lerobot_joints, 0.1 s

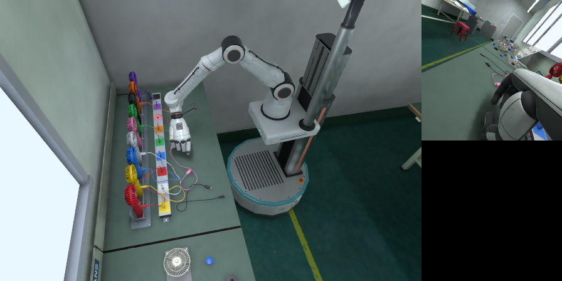R joints 10 44 94 -103 -78 70, 611 88 8, -2 22 -98, 5 98 22, 9, tips 24 45 155, 25 88 156, 9 62 106, -14 57 93, -31 55 84. Torso joints 479. Base. Camera 688 956 1137, -15 -62 -77, -97 25 -1
{"j1.pos": 9.9, "j2.pos": 44.4, "j3.pos": 93.9, "j4.pos": -102.5, "j5.pos": -77.8, "j6.pos": 70.1, "grip.pos": 7, "thumb_x.pos": 24.4, "thumb_y.pos": 44.7, "thumb_z.pos": 154.5, "index_x.pos": 25.0, "index_y.pos": 88.3, "index_z.pos": 156.4, "middle_x.pos": 8.6, "middle_y.pos": 62.2, "middle_z.pos": 105.7, "ring_x.pos": -13.8, "ring_y.pos": 56.6, "ring_z.pos": 93.4, "little_x.pos": -30.6, "little_y.pos": 55.1, "little_z.pos": 84.5, "t1.pos": 479.4, "forward.pos": 0.0, "left.pos": 0.0, "turn_left.pos": 0.0}

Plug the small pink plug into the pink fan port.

{"j1.pos": 9.8, "j2.pos": 43.0, "j3.pos": 93.9, "j4.pos": -102.7, "j5.pos": -79.0, "j6.pos": 72.0, "grip.pos": 7, "thumb_x.pos": 24.4, "thumb_y.pos": 44.5, "thumb_z.pos": 154.4, "index_x.pos": 24.7, "index_y.pos": 88.2, "index_z.pos": 156.4, "middle_x.pos": 8.5, "middle_y.pos": 62.2, "middle_z.pos": 105.8, "ring_x.pos": -13.9, "ring_y.pos": 56.6, "ring_z.pos": 93.5, "little_x.pos": -30.3, "little_y.pos": 55.1, "little_z.pos": 84.6, "t1.pos": 479.5, "forward.pos": 0.0, "left.pos": 0.1, "turn_left.pos": 0.0}
